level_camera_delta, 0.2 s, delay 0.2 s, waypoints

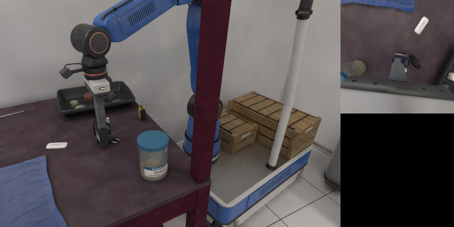R -223 435 702, -1 100 -2, -49 1 87, 0. Camera 528, 1 49 87, 100 -1 0

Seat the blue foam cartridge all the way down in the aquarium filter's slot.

R497515498501500500500
